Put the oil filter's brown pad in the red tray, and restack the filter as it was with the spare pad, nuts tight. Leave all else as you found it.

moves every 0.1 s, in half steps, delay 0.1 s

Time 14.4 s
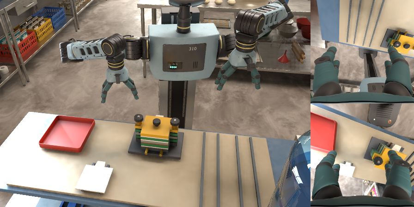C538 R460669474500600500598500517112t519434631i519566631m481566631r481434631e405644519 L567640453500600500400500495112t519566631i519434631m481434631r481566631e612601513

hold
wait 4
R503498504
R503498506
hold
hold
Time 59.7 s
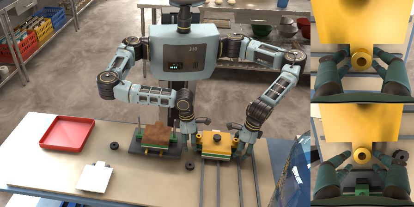C538 R533715455518598495484498401049t519468631i519532631m481533631r481468631e449660480 L581720447482598501516502599044t518530631i519470631m481470631r481529631e638651506

R498404512502504502500
R494416533504514501500
R492436558506524503500
R485458585509538505500
R477474600513550504500
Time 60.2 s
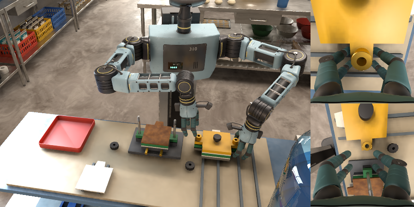C538 R532698461517599496476500403049t519467631i519533631m481533631r481467631e449652480 L581720447482598501516502599044t518530631i519470631m481470631r481529631e638651506

R463486598515568508500
R447492588515586510500
R428496568516606514500
R416498554514618516500e451480523
R408504539512622517500
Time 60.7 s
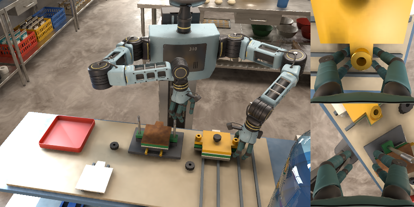C538 R523695478509600498429505430049t519467631i519533631m481533631r481467631e443649482 L581720448482598501516502599044t518530631i519470631m481470631r481529631e638651506

R405512531510618515500
R408520520506608511500
R415528511503594508500
R432528505503572504500
R452522502502550502500
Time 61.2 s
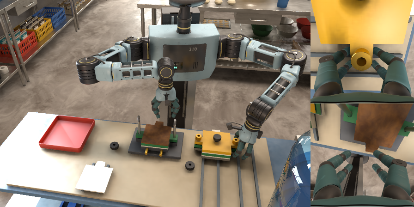C538 R505699482500600499400500499049t519467631i519533631m481533631r481467631e430648489 L581720448482598501516502599044t518530631i519470631m481470631r481529631e638651506

R472512502
R488506502500512502500
L500498502
hold
hold
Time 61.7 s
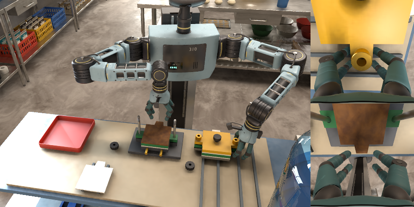C538 R500701482500600500401500516049t519467631i519533631m481533631r481467631e424650493 L581720447482598501516502599044t518530631i519470631m481470631r481529631e638651506

R498504502
R498512502
R498524502
R500532500500502498500
R500534500500504498500
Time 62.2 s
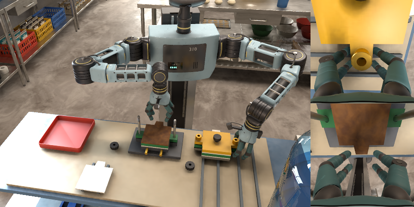C538 R500703482500600500401500516049t519467631i519533631m481533631r481467631e424650493 L581720447482598501516502599044t518530631i519470631m481470631r481529631e638651506

R500530502500506500500
R500522502500506500500
R500514502t500506500i500494500m500494500r500506500
Rt500512500i500488500m500488500r500512500
R498504502500496500500t500512500i500488500m500488500
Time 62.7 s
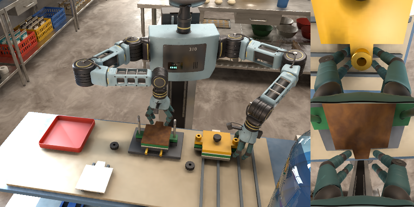C538 R500709482500600500402500519043t519471631i519530631m481530631r481470631e424653493 L581720447482598501516502599044t518530631i519470631m481470631r481529631e638651506

R498500502500494500500t500512500i500488500m500488500r500512500
R498500502500494500500t500505498i500491497m500494498r500506498
R498500502500496500500t500515493i500473489m500479491r500521491
Rt500526487i500459477m500468481r500533481
Rt500529486i500457474m500469480r500531480
